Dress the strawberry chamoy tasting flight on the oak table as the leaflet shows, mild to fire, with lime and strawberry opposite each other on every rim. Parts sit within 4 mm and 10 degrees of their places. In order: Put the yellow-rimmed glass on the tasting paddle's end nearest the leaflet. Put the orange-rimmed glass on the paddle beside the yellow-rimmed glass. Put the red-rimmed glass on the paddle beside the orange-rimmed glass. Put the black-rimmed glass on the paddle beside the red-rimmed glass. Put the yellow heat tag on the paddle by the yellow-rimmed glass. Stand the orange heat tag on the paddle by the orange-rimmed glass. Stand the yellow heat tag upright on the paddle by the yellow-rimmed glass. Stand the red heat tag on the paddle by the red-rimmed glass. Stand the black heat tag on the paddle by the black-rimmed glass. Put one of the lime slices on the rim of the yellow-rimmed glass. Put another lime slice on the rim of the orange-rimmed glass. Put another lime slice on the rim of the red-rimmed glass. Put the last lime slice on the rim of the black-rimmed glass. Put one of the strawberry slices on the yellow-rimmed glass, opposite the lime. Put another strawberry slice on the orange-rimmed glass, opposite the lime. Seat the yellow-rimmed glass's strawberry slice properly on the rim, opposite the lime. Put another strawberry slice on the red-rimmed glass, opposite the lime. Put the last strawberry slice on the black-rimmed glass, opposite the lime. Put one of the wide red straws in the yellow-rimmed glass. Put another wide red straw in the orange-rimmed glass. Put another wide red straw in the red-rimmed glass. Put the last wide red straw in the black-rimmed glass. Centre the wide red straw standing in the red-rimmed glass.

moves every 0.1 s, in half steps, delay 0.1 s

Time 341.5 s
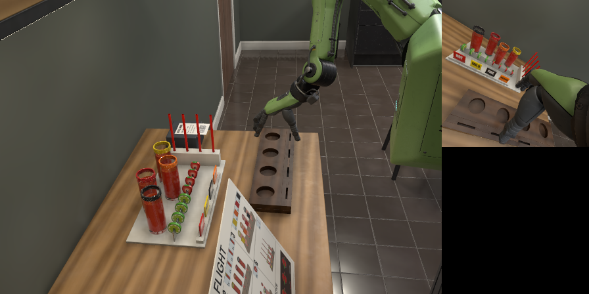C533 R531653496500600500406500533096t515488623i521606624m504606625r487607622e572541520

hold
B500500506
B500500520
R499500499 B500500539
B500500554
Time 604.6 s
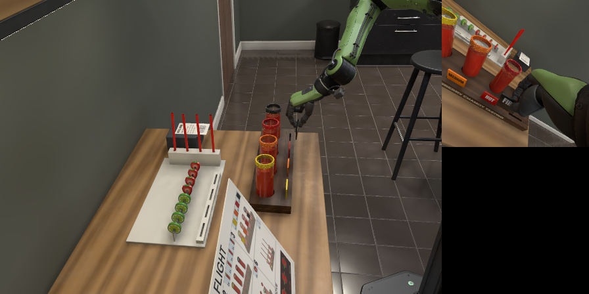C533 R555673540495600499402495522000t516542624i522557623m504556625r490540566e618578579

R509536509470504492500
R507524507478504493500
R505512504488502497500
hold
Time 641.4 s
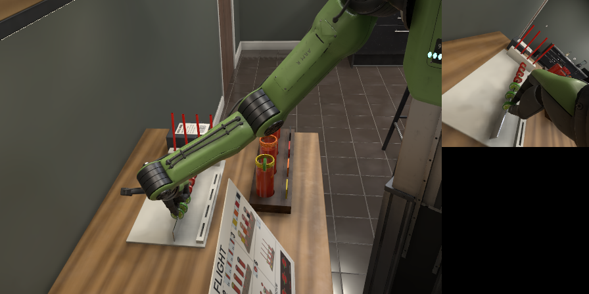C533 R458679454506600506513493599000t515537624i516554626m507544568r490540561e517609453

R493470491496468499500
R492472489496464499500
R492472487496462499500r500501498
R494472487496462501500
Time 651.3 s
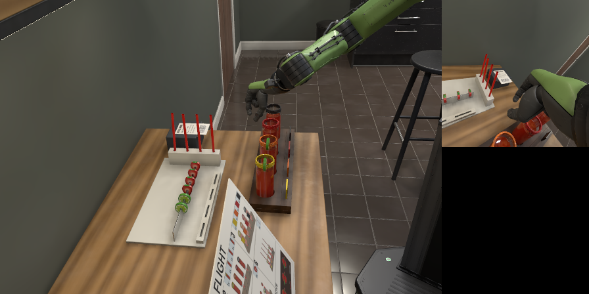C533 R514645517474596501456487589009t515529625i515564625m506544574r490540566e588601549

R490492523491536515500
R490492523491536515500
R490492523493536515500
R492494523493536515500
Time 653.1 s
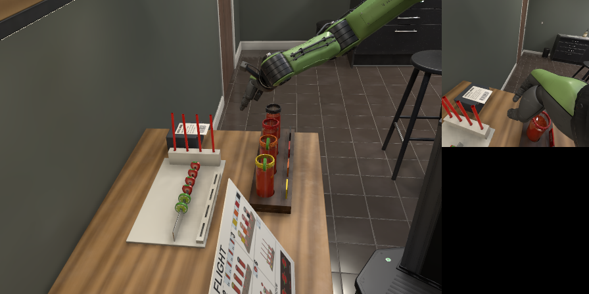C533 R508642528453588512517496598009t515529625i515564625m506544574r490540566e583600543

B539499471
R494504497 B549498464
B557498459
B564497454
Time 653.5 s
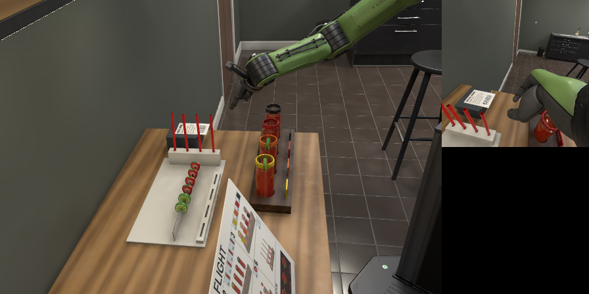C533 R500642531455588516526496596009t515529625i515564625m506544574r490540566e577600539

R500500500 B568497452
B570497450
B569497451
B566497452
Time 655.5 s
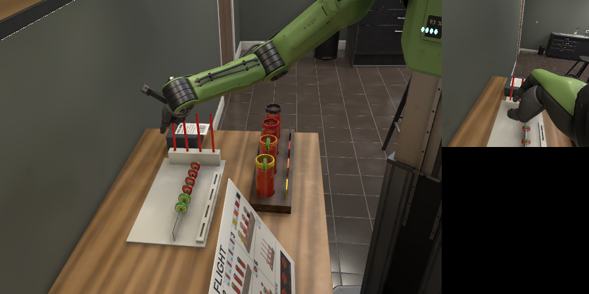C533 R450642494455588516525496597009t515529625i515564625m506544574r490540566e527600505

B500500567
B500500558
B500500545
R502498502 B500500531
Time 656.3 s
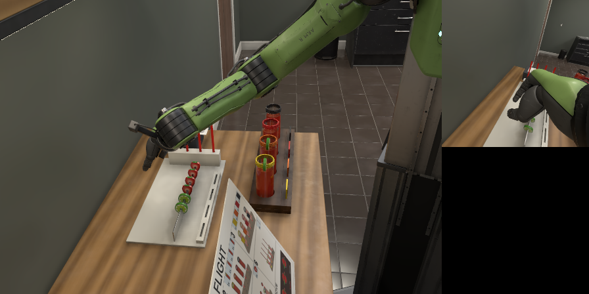C533 R445642455452588506503496600009t515529625i515564625m506544574r490540566e516600480

hold
hold
R510524505500502496500
R519552511500506492500
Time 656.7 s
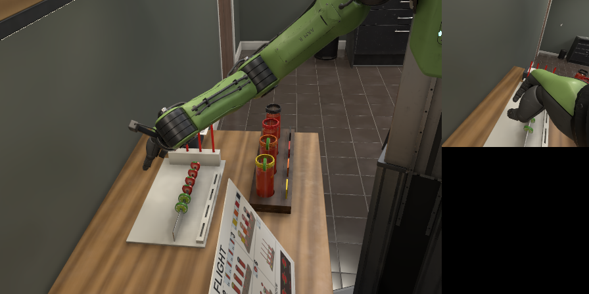C533 R445644456453588506504496600009t515529625i515564625m506544574r490540566e517600481

R531580518499510490500
R539596520499512488500
R547608525499514486500
R551610525499512484500
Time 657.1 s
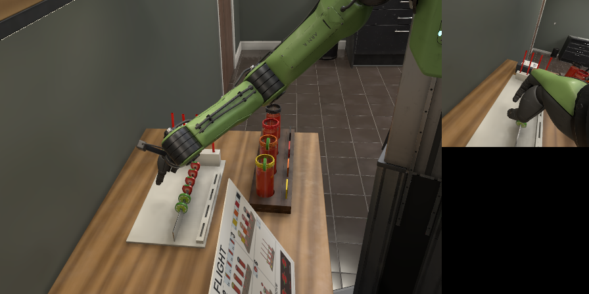C533 R452660460460591508510496599009t515529625i515564625m506544574r490540566e521604479

R545604523499510484500
R535594516499508484500
R518572507497506484500
R506550500497502486500
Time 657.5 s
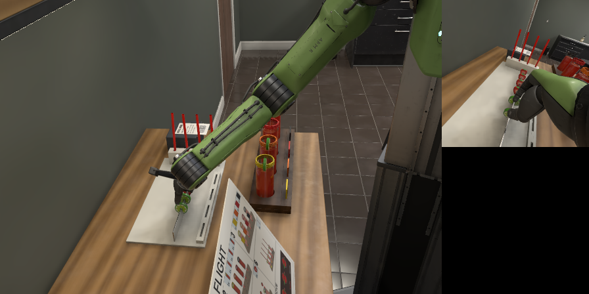C533 R460681464472595510517495598009t515529625i515564625m506544574r490540566e526610474

R498524498498500492500
hold
hold
hold
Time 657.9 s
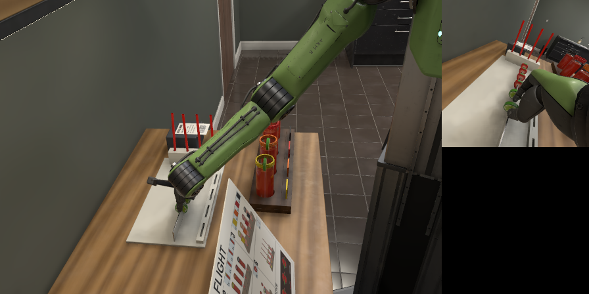C533 R460685464477597509517495598009t515529625i515564625m506544574r490540566e525610468

hold
R500500500
R498500500
hold
hold
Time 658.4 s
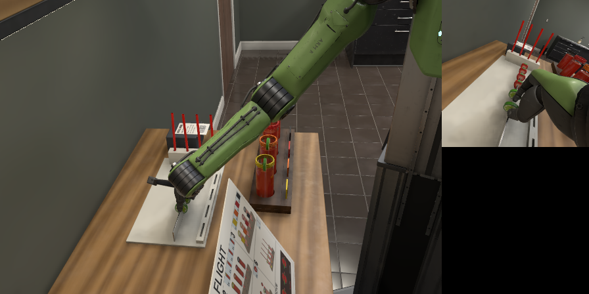C533 R460685464477597509517495598009t515529625i515564625m506544574r490540566e525610469

hold
Rt500506500i501495500
hold
Rt500506500
Rt499505500i500495500
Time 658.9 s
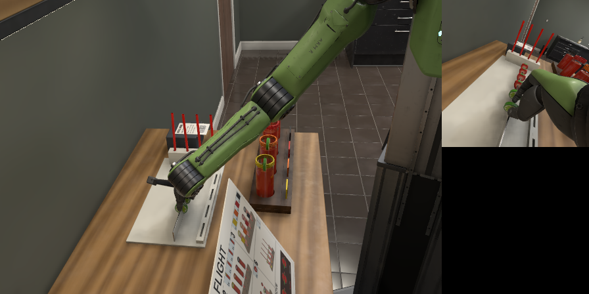C533 R460685464477597509517495598004t515533625i516560625m506544574r490540566e525610468

Rt500505500
Rt500505500i500495500
Rt500502499i500498499
Rt500506498i501494498m500500498r500500498
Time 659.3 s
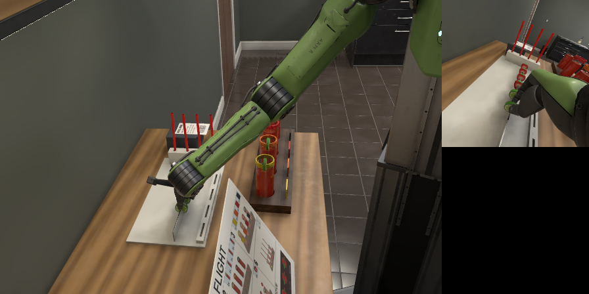C533 R460685464477597509517495598000t515538625i516557626m506544574r490540566e525610468

R500488500502500500500t500507497i501493497m500500497r500500497
R500470498504500500500t501508498i501493498m500500497
R498458492504494500500t501507498i501493498m500500497r500500497
R497460482502486498500m500500497r500500497
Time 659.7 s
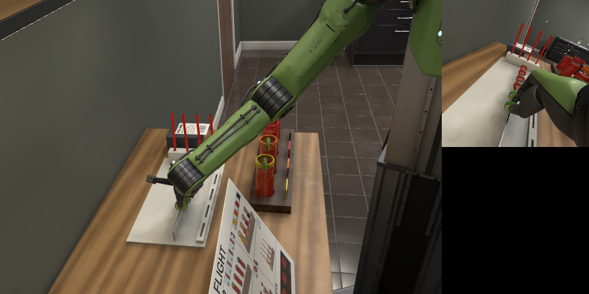C533 R460681464476597511517493598000t515539625i516556626m506544572r490540563e525610471

R492468471496476496500m500500497
R486476461494468494500m500500497r500500497
R487482455492464492500
R487482453492462494500m500500497r500501498
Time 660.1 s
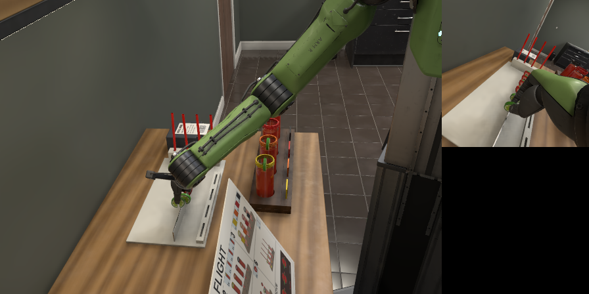C533 R458675457478598504498495600000t515539625i516556626m506544568r490541560e525609473

R489482453492462494500
R491480451494462494500
R493480451494462494500
R493480451494462496500
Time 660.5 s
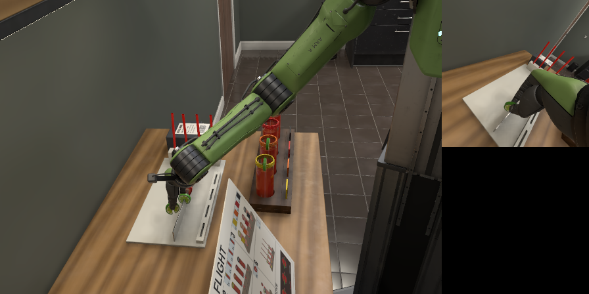C533 R456671447483598495471500596000t515539625i516556626m506544566r490541558e525609474

R495480452496462498500
R497478452496462498500
R499478452496462500500
R499476452496462502500
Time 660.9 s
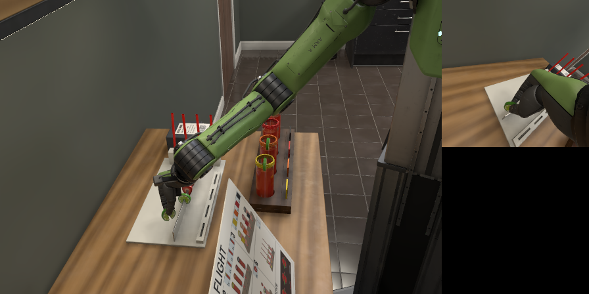C533 R455668438487599489449503586000t515539625i516556626m506544566r490541558e526609475

R503476452498462502500
R505474452498460502500
R509474452498460504500
R511474455500462504500
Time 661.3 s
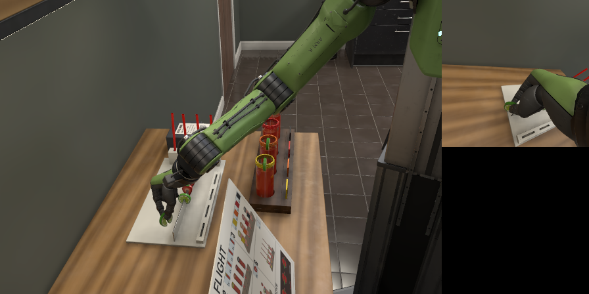C533 R456662427490598484425503566000t515539625i516556626m506544566r490541558e527610477

R513474455500462506500
R513474453500462506500
R515472453500462508500
R517472451500462508500
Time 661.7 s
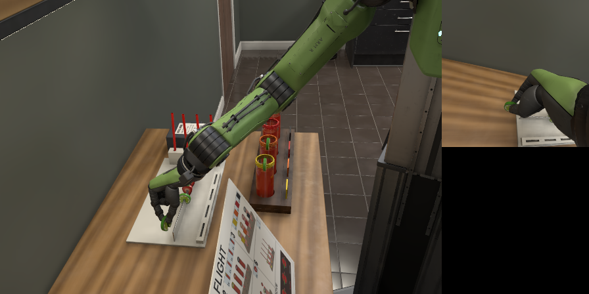C533 R458657419491598481411500546000t515539625i516556626m506544566r490541558e527610478

R519472453500464508500
R519474455500466508500
R516476461500470508500
R514480469500476508500
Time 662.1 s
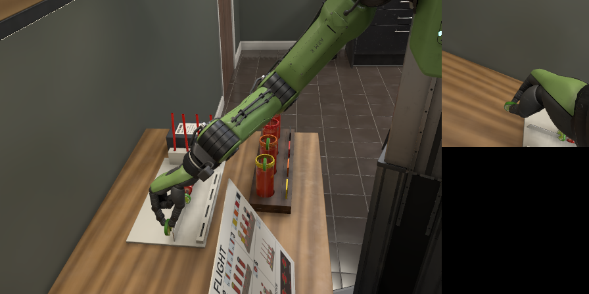C533 R462650409490597479402494519000t515539625i516556626m506544566r490541558e529611479

R509488481500484506500
R505494490
R502500498500498500500
hold
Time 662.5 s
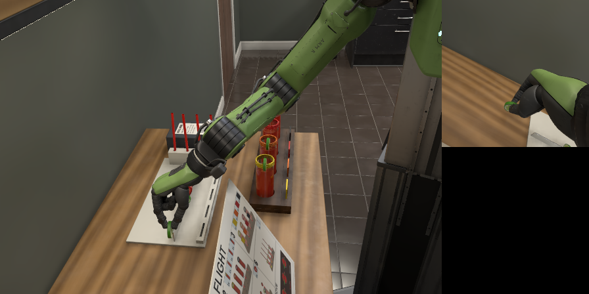C533 R463648405489597478401491510000t515539625i516556626m506544566r490541558e529611479

hold
hold
hold
R502500500
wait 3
B498500500
B492500498
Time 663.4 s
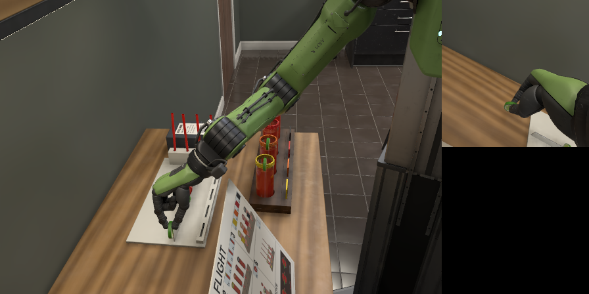C533 R464648405489597478401491510000t515539625i516556626m506544566r490541558e529611479

B483500496
B474500494
B465500492
B456500489
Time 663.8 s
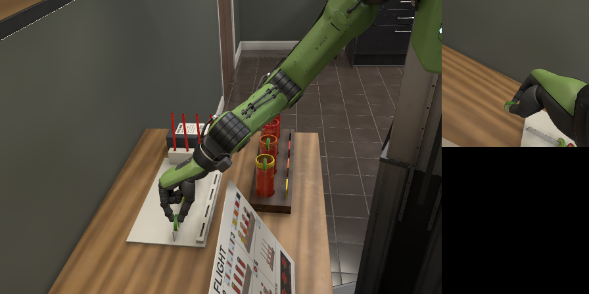C533 R467648413489597478401491511000t515539625i516556626m506544566r490541558e533611485

B449501487
B443501485
B437501485
B432501486
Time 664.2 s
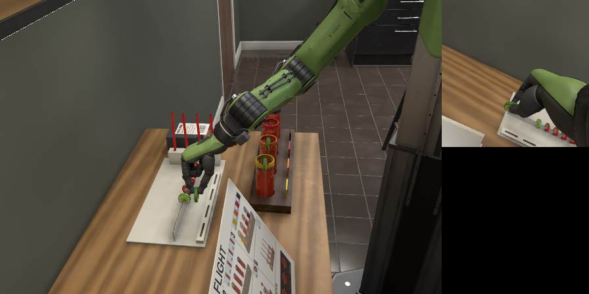C533 R478648437488597478401491515000t515539625i516556626m506544566r490541558e545611505

B429501484
B427501483
B426501483
B426501483
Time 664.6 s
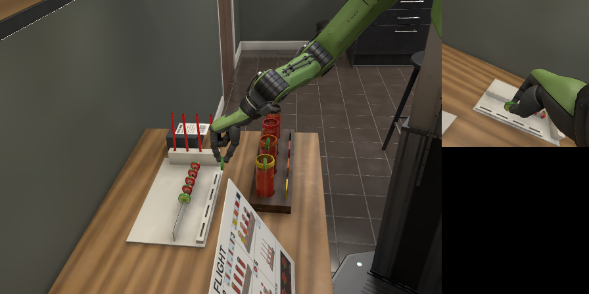C533 R496648472487597479402491520000t515539625i516556626m506544566r490541558e569611539

B428501483
B430501483
B434501484
B439501486
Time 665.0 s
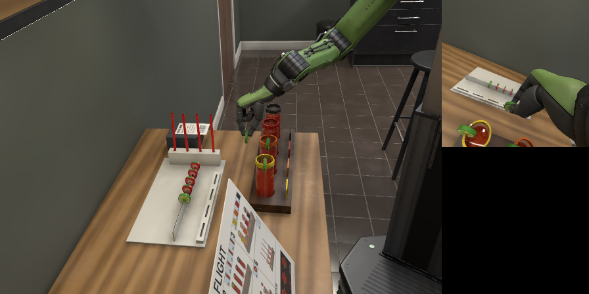C533 R511648499486597479403491524000t515539625i516556626m506544566r490541558e585611559

B445501487
B452501489
R498502496 B460501491
B468500494
